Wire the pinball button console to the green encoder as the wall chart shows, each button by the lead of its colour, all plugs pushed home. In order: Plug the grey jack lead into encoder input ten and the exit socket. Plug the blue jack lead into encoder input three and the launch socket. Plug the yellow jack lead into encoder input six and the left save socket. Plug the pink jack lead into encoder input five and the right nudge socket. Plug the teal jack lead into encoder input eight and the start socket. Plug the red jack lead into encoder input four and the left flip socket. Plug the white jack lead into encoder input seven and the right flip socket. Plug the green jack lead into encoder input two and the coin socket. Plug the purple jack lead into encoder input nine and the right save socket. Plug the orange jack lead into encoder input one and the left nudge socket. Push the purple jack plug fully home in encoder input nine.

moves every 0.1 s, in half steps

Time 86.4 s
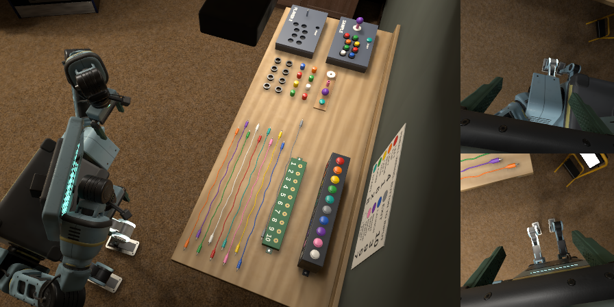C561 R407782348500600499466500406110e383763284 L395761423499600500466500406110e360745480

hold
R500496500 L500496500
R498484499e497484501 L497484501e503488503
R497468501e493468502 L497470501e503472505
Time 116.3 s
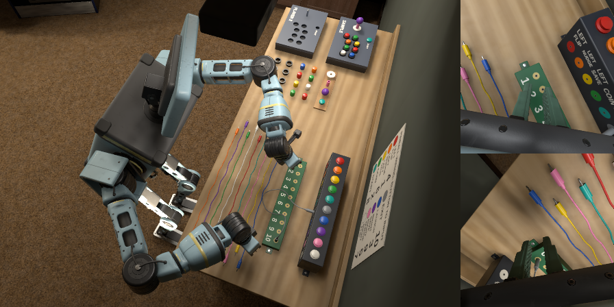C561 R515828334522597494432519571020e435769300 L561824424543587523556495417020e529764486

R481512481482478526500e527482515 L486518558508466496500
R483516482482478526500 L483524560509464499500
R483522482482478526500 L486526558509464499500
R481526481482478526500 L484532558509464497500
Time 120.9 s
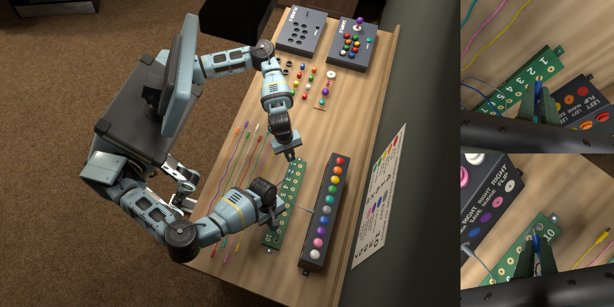C561 R537825353524593472416505446010e463761322 L557823424528594482593478529011e528766509

R542494534501468498500 L512488468466484494500
R544490535501468498500 L512488468468484494500
R542492534501466498500 L512488468466484494500
R542496532501466496500 L512488468467482492500
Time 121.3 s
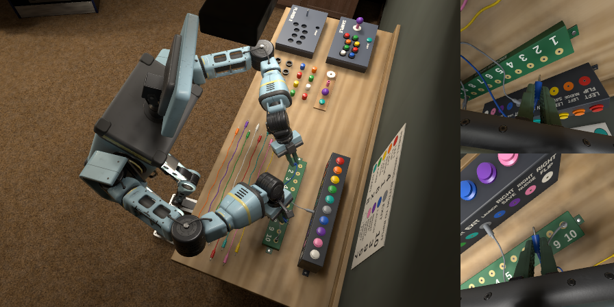C561 R547823361532593481435506424010e467763327 L561820416537584462586484548011e528769512

R543500530501468496500 L511492470467482492500
R544510528501468498500 L511498470466484494500
R542522521501468498500 L512508474466484494500e500528508
R536540511501472498500 L508528480468484494500
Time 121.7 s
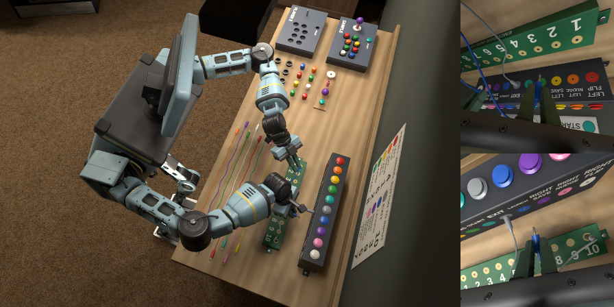C561 R557827367536593490455508411010e471766331 L563821410548571448578493562011e528775514

R531552501501478498500 L504544487473486494500
R525552495501484498500 L502550492478490495500
R516536495501490498500 L503540497484492497500
R507520498 L500524500
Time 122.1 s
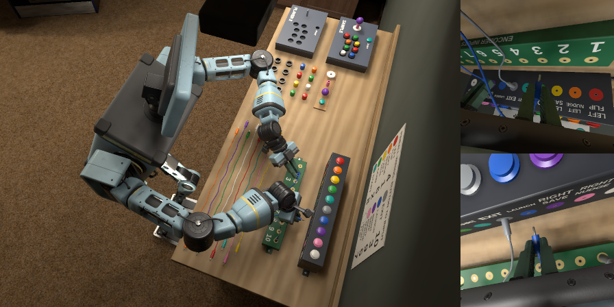C561 R561836366538592494465508407010e473773333 L564830408553562442573500568011e528786516

hold
L500500500
hold
R501500498
R507500498 L502506501
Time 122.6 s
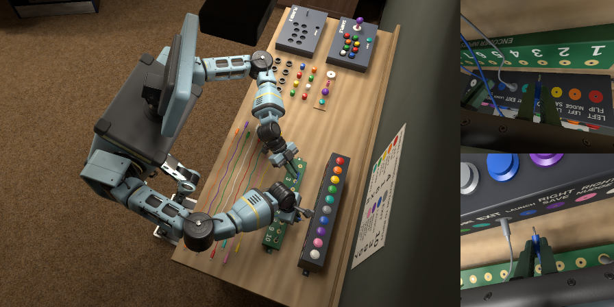C561 R562837366538592494465508407010e473774333 L564831408554562442573500568011e527787516

R511500497 L499512502
R517500499 L499516502
R520502496 L499518502
R521502494 L499520502e500506500
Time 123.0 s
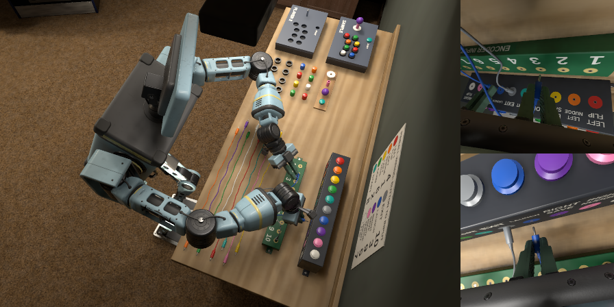C561 R566837365538592494465508407010e475775336 L564835409554562442573500568011e527789516

R521500494 L499522502e500506500
R516500495 L500518500
R514500496 L500514500
hold
